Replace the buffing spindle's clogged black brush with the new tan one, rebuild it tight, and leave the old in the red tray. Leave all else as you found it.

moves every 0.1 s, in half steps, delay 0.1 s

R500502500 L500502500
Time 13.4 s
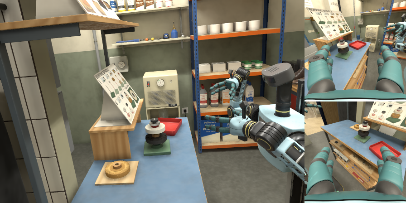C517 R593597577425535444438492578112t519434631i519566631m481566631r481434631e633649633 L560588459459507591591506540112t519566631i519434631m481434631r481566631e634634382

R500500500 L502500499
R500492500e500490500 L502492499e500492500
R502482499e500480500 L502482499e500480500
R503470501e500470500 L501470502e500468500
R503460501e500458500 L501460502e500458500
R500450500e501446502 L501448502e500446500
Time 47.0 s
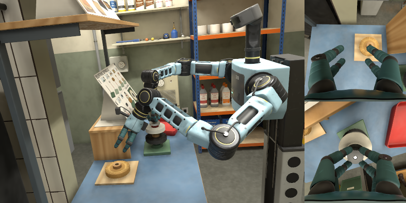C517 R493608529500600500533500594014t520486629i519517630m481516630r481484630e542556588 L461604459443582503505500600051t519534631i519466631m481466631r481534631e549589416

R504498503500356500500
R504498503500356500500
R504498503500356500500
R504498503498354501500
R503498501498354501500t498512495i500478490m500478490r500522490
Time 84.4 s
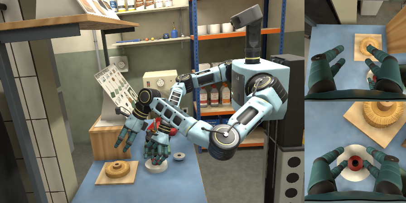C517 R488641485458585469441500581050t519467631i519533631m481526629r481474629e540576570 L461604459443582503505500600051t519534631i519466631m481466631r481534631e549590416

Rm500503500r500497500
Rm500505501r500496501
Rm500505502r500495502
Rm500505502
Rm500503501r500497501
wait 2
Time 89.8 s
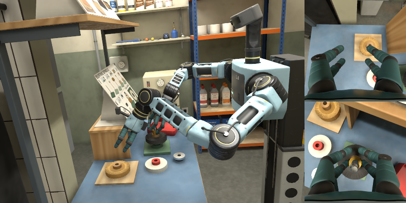C517 R490622528449584482466500594006t519488628i519511627m481521631r481479631e549565607 L461604459443582503505500600051t519534631i519466631m481466631r481534631e549589416

Rt500489504i500514506m500499500r500502500
Rt500489504m500498500r500503500
hold
Rm500496500r500505500
Rt500499501
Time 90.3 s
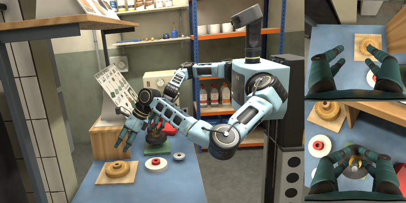C517 R490622528449584482466500594018t519482630i519516630m481522631r481478631e550565607 L461604459443582503505500600051t519534631i519466631m481466631r481534631e549589416

R500498500m500495500r500506500
R500482500r500507499
R500460500m500494499
R502430499r500508498
R503408501m500493498
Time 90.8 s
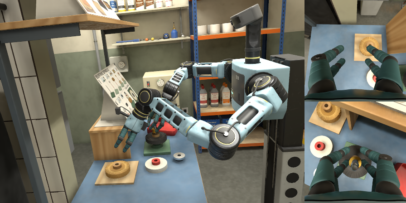C517 R490618528449584482466500594022t519481631i519519631m481521632r481478632e550564607 L461604459443582503505500600051t519534631i519466631m481466631r481534631e549589416

R503398501r500509497
R506400499m500493497
R526414492500496500500m500492497r500510497
R549434481500490500500r500510497
R582458470500484500500m500491497
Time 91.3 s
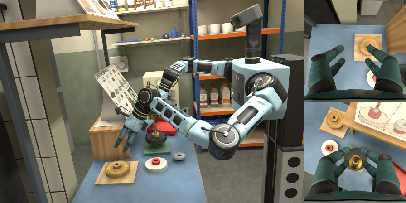C517 R492600528449584481465500594022t519481631i519519631m481522632r481479632e550556608 L461604459443582503505500600051t519534631i519466631m481466631r481534631e549589416

R606482464500478500500m500490497r500510497
R619512458500476500500r500510496e507492508
R619540458500476500500m500489497r500511496
R607570463500478500500m500489496
R591596470501482497500m500488496r500511496
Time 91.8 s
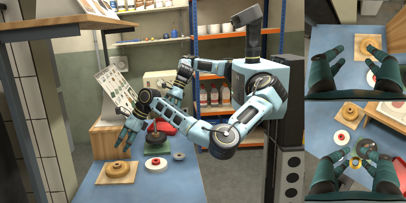C517 R512599520452584474452499588022t519481631i519519631m481522632r481479631e552554609 L461604459443582503505500600051t519534631i519466631m481466631r481534631e549589416

R570614477501486497500
R552626482499490498500m500487496r500512496
R539630487499492498500
R527626492r500513496
R519608496m500486496
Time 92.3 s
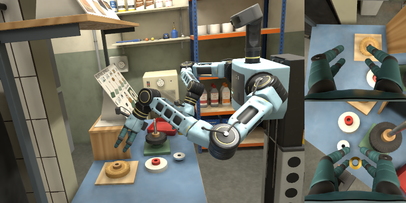C517 R523623516455584471445499584022t519481631i519519631m481521631r481479631e550564608 L461604459443582503505500600051t519534631i519466631m481466631r481534631e549589416

R511584499e499542489
R505558502m500485495r500514495e500524496
R504540503
R503524501m500485495
Rm500484495
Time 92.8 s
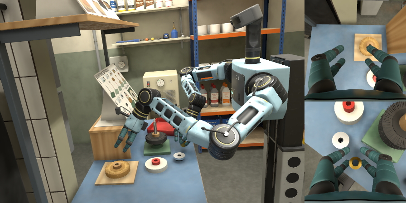C517 R525637515455584470444500583022t519481631i519519631m481521631r481479631e550572606 L461604459443582503505500600051t519534631i519466631m481466631r481534631e549590416

Rr500515495
Rm500483494
hold
Rr500516495
R503504501m500482494
R503518501501500502500
R503534501r500517495
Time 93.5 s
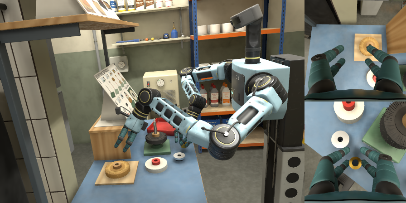C517 R525638515455584470444500583022t519481631i519519631m481521631r481479631e550573606 L461604459443582503505500600051t519534631i519466631m481466631r481534631e549590416

R503542501500500504500
R503540501t500494500i500507501m500488495r500512496
R503528501t500490499i500511500m500493495r500506496
R503514501500500500500t500491500i500510500m500495496r500504496
R503506501m500497497r500503497
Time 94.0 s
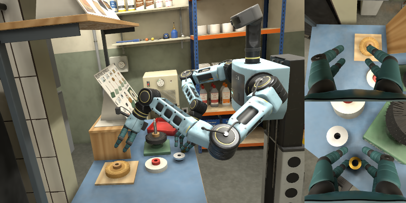C517 R525645515454584470444499583035t519474631i519525631m481521630r481478631e550577605 L461604459443582503505500600051t519534631i519466631m481466631r481534631e549590416

Rt500498500m500498498r500502498
Rm500500499r500501499
Rm500501499r500500499
Rm500502500r500499500
Rm500503501r500498500
